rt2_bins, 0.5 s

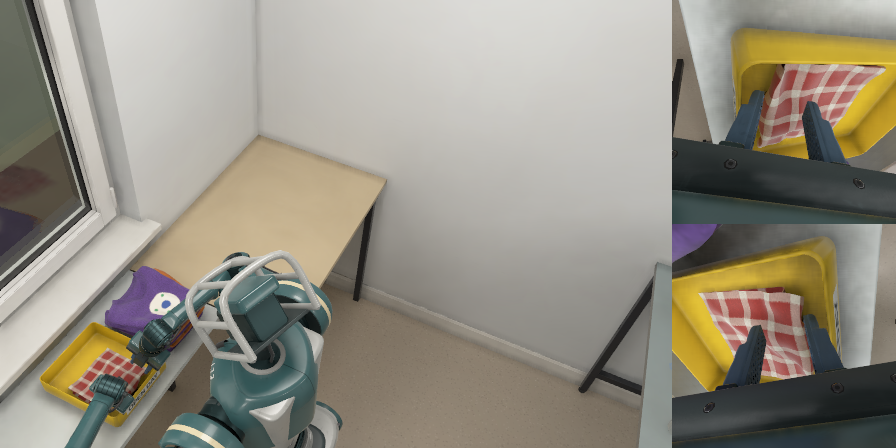R 461 -42 68, 38 6 -92, -92 2 -38, 39. L 459 80 68, 34 -25 -91, 93 -2 36, 40. Base. Camera -360 655 1649, 25 -67 -70, -90 -42 7

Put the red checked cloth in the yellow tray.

0 114 122 177 126 131 135 137 114 143 176 131 132 133 138 128 128 128
